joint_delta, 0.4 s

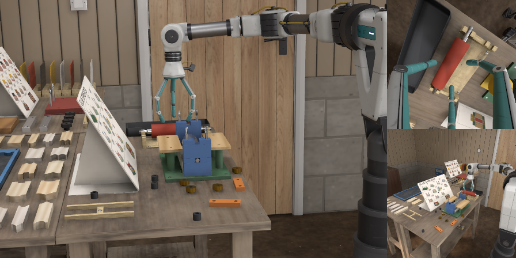R joints 86 75 -87 65 -91 85 83, 525 -596 82, 0 0 -100, 3 100 0, 88, tips 0 -50 200, 43 25 200, -43 25 200. Torso joints 333. Base. Camera 754 1628 588, -13 -96 -24, -99 14 -2

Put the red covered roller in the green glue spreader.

R479496495496505475499501t500499500i500500500m500500500 B500500500
